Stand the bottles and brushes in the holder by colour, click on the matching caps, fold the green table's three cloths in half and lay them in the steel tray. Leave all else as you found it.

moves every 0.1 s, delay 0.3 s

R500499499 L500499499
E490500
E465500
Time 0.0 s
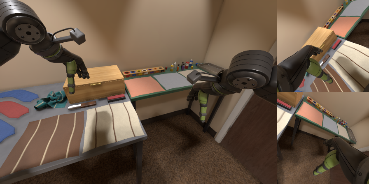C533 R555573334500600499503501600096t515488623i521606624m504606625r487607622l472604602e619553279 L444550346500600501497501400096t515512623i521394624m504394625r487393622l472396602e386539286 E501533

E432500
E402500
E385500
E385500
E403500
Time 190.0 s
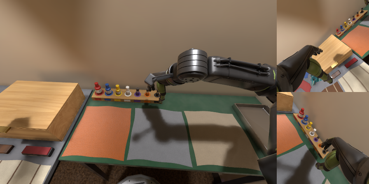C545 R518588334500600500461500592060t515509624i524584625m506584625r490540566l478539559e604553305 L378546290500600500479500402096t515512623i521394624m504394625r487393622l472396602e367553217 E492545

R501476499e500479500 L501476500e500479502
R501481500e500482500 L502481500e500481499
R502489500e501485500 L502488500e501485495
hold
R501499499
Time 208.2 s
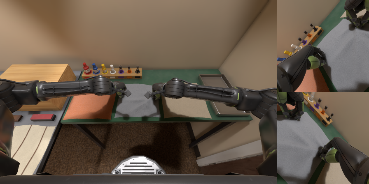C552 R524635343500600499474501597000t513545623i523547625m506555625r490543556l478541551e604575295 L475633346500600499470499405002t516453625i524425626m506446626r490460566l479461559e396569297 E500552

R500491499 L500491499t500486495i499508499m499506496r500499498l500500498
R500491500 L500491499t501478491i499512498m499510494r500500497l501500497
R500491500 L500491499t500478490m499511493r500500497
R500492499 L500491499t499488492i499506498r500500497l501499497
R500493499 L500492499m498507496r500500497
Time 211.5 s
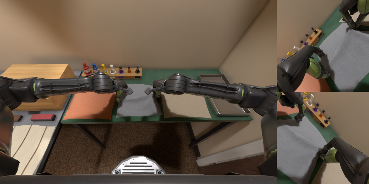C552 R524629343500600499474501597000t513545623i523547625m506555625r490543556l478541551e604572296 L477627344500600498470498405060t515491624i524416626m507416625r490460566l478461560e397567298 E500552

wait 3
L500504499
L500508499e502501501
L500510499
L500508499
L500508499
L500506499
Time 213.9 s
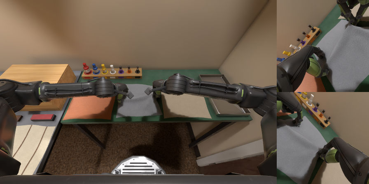C552 R524629343500600499474501597000t513545623i523547625m506555625r490543556l478541551e604572296 L478633344500600499470499405044t515481624i524420626m507425625r490460566l478461560e397569298 E500552

Lt500496500i500501499m500505500
Lm500505500
Lt500496500m500505500
Lt500496500i499500500m500505500
hold
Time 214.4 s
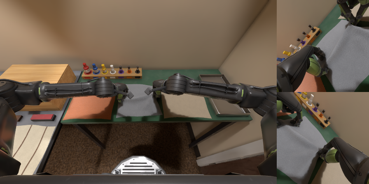C552 R524629343500600499474501597000t513545623i523547625m506555625r490543556l478541551e604572296 L477633344500600499470499405035t515477624i524421625m507433625r490460566l478461560e397569298 E500552

Lt500496500m500506500
Lt500496500m500506500
Lm500501499
Lt500497500
Lt499497500
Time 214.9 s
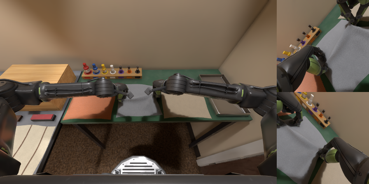C552 R524629343500600499474501597000t513545623i523547625m506555625r490543556l478541551e604572296 L477633344500600499470499405028t515472624i523420625m507437626r490460566l478461560e397569298 E500552

L499501498t499497500
Lt500496500
Lt500496500
Lt500496500
Lt500496500
Lt500496500
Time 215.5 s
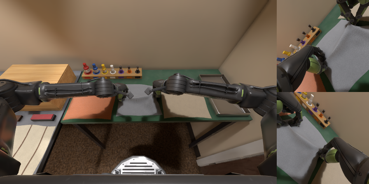C552 R524629343500600499474501597000t513545623i523547625m506555625r490543556l478541551e604572296 L477633344500600499470499405023t515466624i523419625m507437625r490460566l478461560e397570298 E500552

Lt500496500
Lt500496500
Lt500496500
Lt500494500
hold
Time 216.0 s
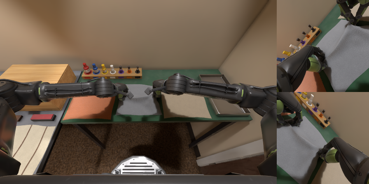C552 R524629343500600499474501597000t513545623i523547625m506555625r490543556l478541551e604572296 L477633344500600499470499405017t515461625i523419625m507437625r490460566l478461560e397570298 E500552

hold
Lt501494497i500504500m499502499
Lt502477490i499513498m499512496r500499498l501499498
Lt504466482i499521497m499518493r500500497
Lt504466480i499520496m499518492l501500497
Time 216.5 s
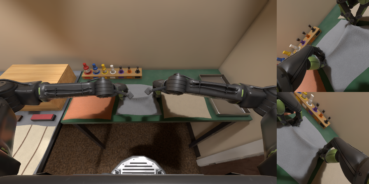C552 R524629343500600499474501597000t513545623i523547625m506555625r490543556l478541551e604572296 L477633344500600499470499405013t515456625i523419625m507437625r490460566l478461560e397570298 E500552

Lt503471482i499513497r500500497l500500497
Lt502473483m498518491r500500497
Ll500500498
Li499512497r500500497l500499498
Lm503513493l500499498
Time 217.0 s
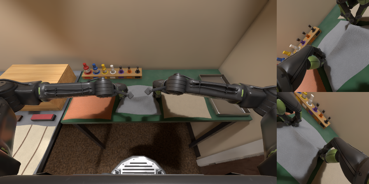C552 R524629343500600499474501597000t513545623i523547625m506555625r490543556l478541551e604572296 L477633344500600499470499405000t518444621i523431624m506441624r491460562l479460556e397569298 E500552

R500499499 Lt502486490m501502500r499499497l500499498
Ll500499498
Lt499522510i500501501m502491508r500500508l500502506
Li500502501m502492507
Lm502494506r500500507
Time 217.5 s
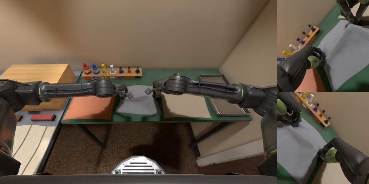C552 R524629343500600499474501597000t513545623i523547625m506555625r490543556l478541551e604572296 L477633344500600498470499405000t516430614i524431624m505456617r490460558l479459553e397570298 E500552

Li499504501m501498504
Li499504500m500500503
L500499499500500500500i500505500m500500502
Lt497509502i500507499
Li500506500
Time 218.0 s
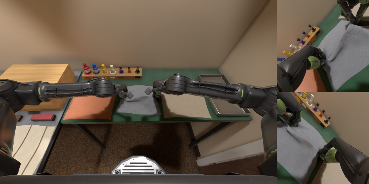C552 R524629343500600499474501597000t513545623i523547625m506555625r490543556l478541551e604572296 L477633344500600499470499405000t518446622i524432626m506454624r490460566l478461559e397569298 E500552

Lt497508502i500506500
Lt497507502i500506500
Li499507499
Li499508499
Li499507499
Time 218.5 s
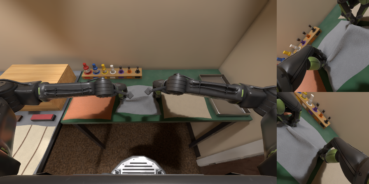C552 R524629343500600499474501597000t513545623i523547625m506555625r490543556l478541551e604572296 L477633344500600499470499405000t518452623i524439626m506456624r490460566l478461559e397569298 E500552

Li500507499
Li500508499
hold
Li499508498
Lt499486494i496510496m500504498r500500499l501499499
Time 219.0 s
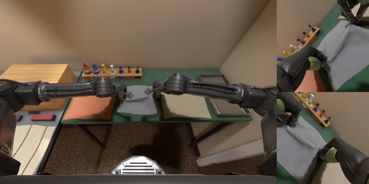C552 R524629343500600499474501597000t513545623i523547625m506555625r490543556l478541551e604572296 L477633344500600499470499405000t518454624i525445626m506456624r490460566l478461559e397569298 E500552

Lt501472486i494516493m499510494r500500497l501499498
Lt503463478i493520490m498514490l501500497
Lr500500497l501500497
Li494522489r500500497
Lt505469481m499508494r500500497l500500498
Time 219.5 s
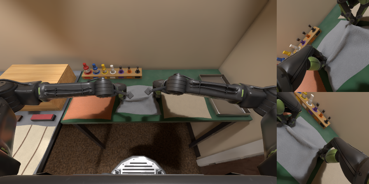C552 R524629343500600499474501597000t513545623i523547625m506555625r490543556l478541551e604572296 L477633344500600499470499405000t517453624i524448626m506458623r490460564l479461558e397569298 E500552

Li494520489r500500497l500500498
Lt505471482i494518491r500500497l500500498
Lr500499497l500499498
Ll500499498
hold
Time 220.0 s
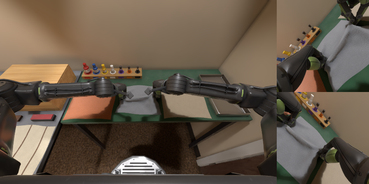C552 R524629343500600499474501597000t513545623i523547625m506555625r490543556l478541551e604572296 L477633344500600499470499405000t515448622i524451625m505462620r490460560l479461554e397569298 E500552

Lr499499499l500499499
Ll500499499
Lr500499499l500499499
Lr500499499
Lr500499499
Lr500499499
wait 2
L500498499
L500496499
L500495499
L500495499
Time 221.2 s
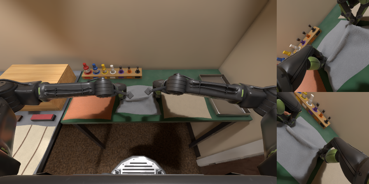C552 R524629343500600499474501597000t513545623i523547625m506555625r490543556l478541551e604572296 L477633344500600499470499405000t515448621i524451625m505462620r490457556l478458551e397569298 E500552

L500494500
L500493500
L500493499
L500493499
L500492499
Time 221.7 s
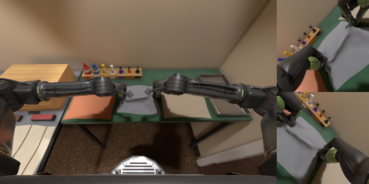C552 R524629343500600499474501597000t513545623i523547625m506555625r490543556l478541551e604572296 L477631344500600499470499405000t515448621i524451625m505462620r490457556l478458551e397568298 E500552

L500493499
L500494499
hold
Lt500506502i499500500m501489505r500500501l500500501
Lt500507501i500499500m500489505r500501504l501501504
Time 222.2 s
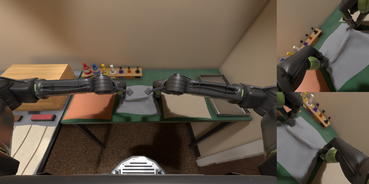C552 R524629343500600499474501597000t513545623i523547625m506555625r490543556l478541551e604572296 L477628344500600499470499405000t515448621i524451625m505462620r490457556l478458551e397567298 E500552

Lt499505501i500501500m500490505r500502505l501502505
L500499499t499499498i499506498m499494504r500500501l501500501
Lt498502500i499504499m499492505r500499497l500499498
Lt498504500i499503499r500499498l500499498
Li500502499m499493505r500500501l501500500
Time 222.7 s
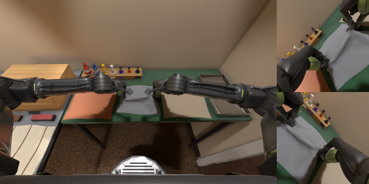C552 R524629343500600499474501597000t513545623i523547625m506555625r490543556l478541551e604572296 L477627344500600499470499405000t516450622i525447626m505460620r490459559l479460554e397567298 E500552

Lt497506501i501499500m499493504l501501501
Lt497518504i502485503m498498498
Lt496535505i499466503m498503480r499500502l500500502
Lt496554502i493454498m499502462r500501505l500500503
Lt495548499i490462495m499498463r500500504l500500503
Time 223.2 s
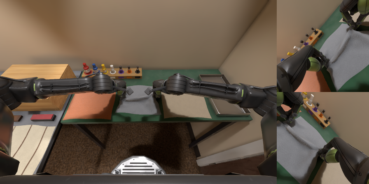C552 R524629343500600499474501597000t513545623i523547625m506555625r490543556l478541551e604572296 L477627344500600499470499405000t516451621i526448626m505460620r490458559l479459553e397567298 E500552

Lt500530496i492477494m499492476l500500503
Lt502514497i495491497r500500502
Li497497499m501498497l500500502
Lt501501500l500501501
Lr500501501
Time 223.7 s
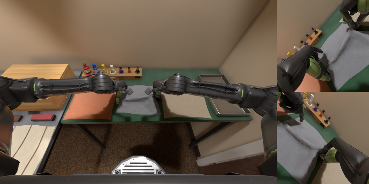C552 R524629343500600499474501597000t513545623i523547625m506555625r490543556l478541551e604572296 L477627344500600499470499405065t512508624i519397625m504459578r490458564l479460557e397567298 E500552

Ll500501501
Lt501500500i499501500m501500499
hold
hold
hold
hold
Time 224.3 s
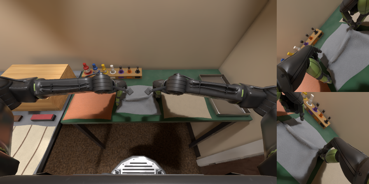C552 R524629343500600499474501597000t513545623i523547625m506555625r490543556l478541551e604572296 L477627344500600499470499405072t514512623i515395624m505457575r490460566l478461559e397567298 E500552

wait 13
L501499499t500485502i500514502
L502499498501500500500t500481502i500518502
L503500497501499500500t500483501i500516501
L504500497501499500500t500487500i500512500
L505500498502499500500t500488500i500511500
L505500497t500489500i500509500m500500499l500500499
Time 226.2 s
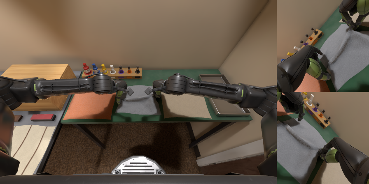C552 R524629343500600499474501597000t513545623i523547625m506555625r490543556l478541551e604572296 L478627344500600499470499404050t515498624i515410626m506457574r490460566l478461560e397567298 E500552

L504500497501499500500t500496500i500503500m501500500l501500500
L504500497501499500500t500498500i500504500
L505500497501499500500t501485498i502518497m500500498r500500498l500500499
L505500497502499500500t500499500i500501500m499500500r499500500l500500501
L504500497t500503500r500500501
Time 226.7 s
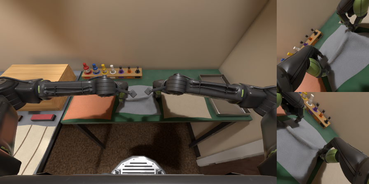C552 R524629343500600499474501597000t513545623i523547625m506555625r490543556l478541551e604572296 L480627343500600502472502404030t515484624i515422625m506457574r490460566l479461559e399568299 E500552

L503501497i499490501l500500501
L502503498m500500501
L500504499t500501500
L500504499
L500504499
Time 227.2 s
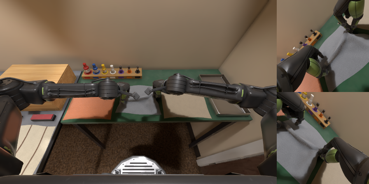C552 R524629343500600499474501597000t513545623i523547625m506555625r490543556l478541551e604572296 L483628342500600503473503404028t515483624i515423625m506457574r490460566l479461560e400570300 E500552

L500504499
L499504499
L499503499
L500502500
L500502500
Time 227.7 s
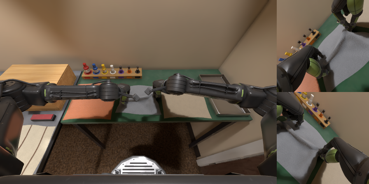C552 R524629343500600499474501597000t513545623i523547625m506555625r490543556l478541551e604572296 L483631342500600503473503404029t515484624i515423625m506457574r490460566l479461560e401571300 E500552

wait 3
L500499499
Lt500495500i500505500
hold
Lt500495500i500505500
Lt500496500i500505500
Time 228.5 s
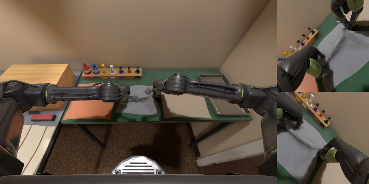C552 R524629343500600499474501597000t513545623i523547625m506555625r490543556l478541551e604572296 L483633342500600503473503404029t515484624i515423625m506457574r490460566l479461560e401572300 E500552

Lt500496500i500505500
Li500505500
Lt500496500i500505500
Lt500496500i500505500
Lt500496500i500505500
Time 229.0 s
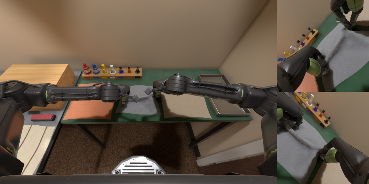C552 R524629343500600499474501597000t513545623i523547625m506555625r490543556l478541551e604572296 L483633342500600503473503404019t515477624i515430625m506457574r490460566l479461560e401573300 E500552

Lt500496500i500505500
Lt500496500i500505500
Lt499496500i500505500
Lt499496500i500505500
Lt500496500i501506500
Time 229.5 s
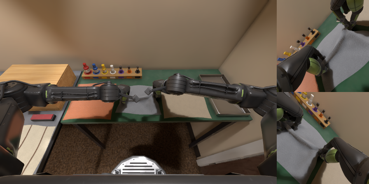C552 R524629343500600499474501597000t513545623i523547625m506555625r490543556l478541551e604572296 L483633342500600503473503404010t515472624i516437626m506457574r490460566l479461560e401573300 E500552

Lt500496500i501506500
Lt500495500i501506500
Lt500495500i501506499
Lt500494499i501507498
Lt500492499i500505498
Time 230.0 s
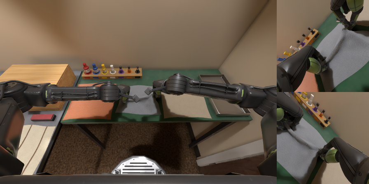C552 R524629343500600499474501597000t513545623i523547625m506555625r490543556l478541551e604572296 L483633342500600503473503404001t515466624i516445626m506457574r490460566l479461560e401573300 E500552

Lt500490497i501510497m500500499r500500499l500500499
Lt502484494i503516494m500500497r500500497l501500497
Lt502477491i504523490
Lt502476490i504523489m500500497r500500497l501499497
Lt501475490m500500497r500500497l501500497
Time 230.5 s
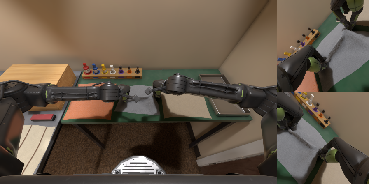C552 R524629343500600499474501597000t513545623i523547625m506555625r490543556l478541551e604572296 L483633342500600503473503404000t515463625i516448626m506457574r490460566l478461560e401572300 E500552

Lm500500497
Lm500500497r500500497l500500498
Lm500500497r500500497l500500498
Lm501500497l500500498
Lm501500497r499499497l500499498
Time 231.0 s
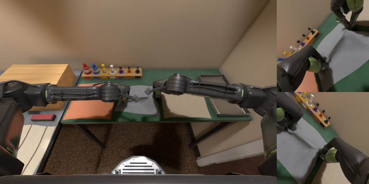C552 R524629343500600499474501597000t513545623i523547625m506555625r490543556l478541551e604572296 L483633342500600503473503404000t515463625i517449625m506457569r491460561l480461555e401572300 E500552

L499500499m500500497e501497501
Lm500499498l500499499
Lm500499498r500499499l500499499
Lm500499499
Lr500499499l500499499
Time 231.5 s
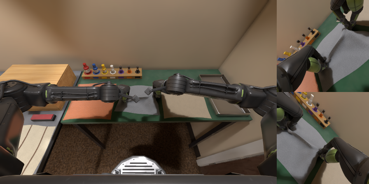C552 R524629343500600499474501597000t513545623i523547625m506555625r490543556l478541551e604573296 L482633342500600503473503404000t515463625i517449625m507456564r490459557l479460552e401572300 E500552

Lr500499499
Lr500498499
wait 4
L499498499
L499496499
L500494500
L500492499
L500491499
L500491499
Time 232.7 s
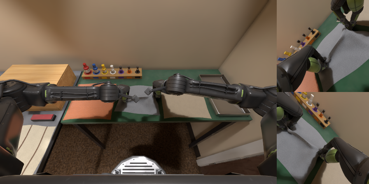C552 R524629343500600499474501597000t513545623i523547625m506555625r490543556l478541551e604573296 L482633342500600503473503404000t515463625i517449625m506455563r490457556l478458551e401572300 E500552

L500490499
R500497499 L500489499
R500494499 L500489500
R500490499 L500488499
R500486499 L500485499
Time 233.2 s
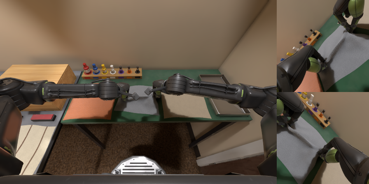C552 R524629343500600499474501597000t513545623i523547625m506555625r490543556l478541551e604573296 L482628342500600503473503404000t515463625i517449625m506455563r490457556l478458551e400570300 E500552

R499483499 L500483499
R499482499 L500482499
R500482499 L500483499e499488502
R500482499 L500482500
R500482498 L500482499
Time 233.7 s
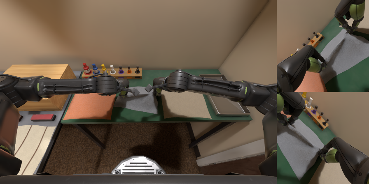C552 R524623343500600499474501597000t513545623i523547625m506555625r490543556l478541551e604570296 L482621342500600503473503404000t515463625i517449625m506455563r490457556l478458551e400566301 E500552

R500482499 L500482499
R500482499 L500482499
R500482499 L500482499
R499483499 L500482500
R499484499 L500484500
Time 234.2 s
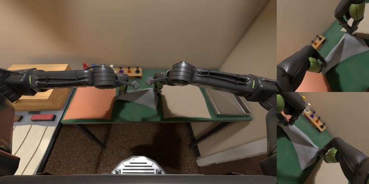C552 R524614343500600499474501597000t513545623i523547625m506555625r490543556l478541551e605566297 L482612342500600503473503404000t515463625i517449625m506455563r490457556l478458551e399561302 E500552

R500487499e501491501 L499488499
R500490499 L500490499
R500493499 L500493499
R500496499 L500496499
R500498499
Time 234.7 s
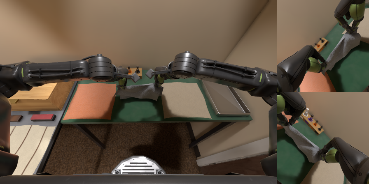C552 R524606343500600499474501597000t513545623i523547625m506555625r490543556l478541551e605561298 L482603342500600503473503404000t515463625i517449625m506455563r490457556l478458551e399556302 E500552

hold
hold
hold
hold
hold
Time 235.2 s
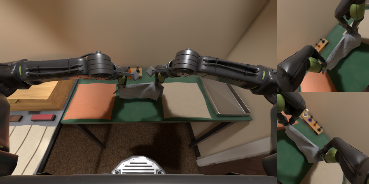C552 R524604343500600499474501597000t513545623i523547625m506555625r490543556l478541551e605560298 L482602342500600503473503404000t515463625i517449625m506455563r490457556l478458551e399556302 E500552

hold
hold
hold
hold
hold
